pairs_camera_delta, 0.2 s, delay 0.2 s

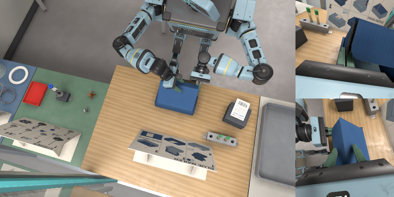R 181 -70 1239, 62 40 68, -26 92 -30, 48. L 282 -28 1299, -20 97 11, -97 -22 12, 2. Base. Camera 1337, -7 -33 -94

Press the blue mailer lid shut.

R: position x=-2 y=+12 z=+9 rotation rx=-7.8 ry=-2.0 rz=+1.8 grip=-18 | L: position x=+0 y=+0 z=+0 rotation rx=+0.2 ry=+0.1 rz=-0.1 grip=-2 | base forward=+0 left=+0 turn_left=+0.0
